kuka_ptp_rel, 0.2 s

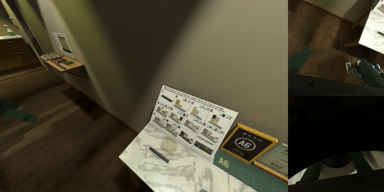R joints 91 71 -78 12 93 -85 -29, 298 -832 160, -3 2 -100, -51 -86 0, 59. L joints 145 98 -92 130 -78 94 -166, 343 421 393, 39 -15 -91, -35 -94 1, 110. Torso joints 461. Base. Camera 165 10 632, 78 9 -62, 12 -99 0

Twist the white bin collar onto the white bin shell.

R: PTP_REL {A1 -0.14, A2 0.37, A3 -0.03, A4 0.78, A5 0.13, A6 0.04, A7 0.41}
R: GRIP(67.3)
L: PTP_REL {A1 0.00, A2 0.03, A3 0.00, A4 -0.02, A5 0.00, A6 0.00, A7 -0.05}
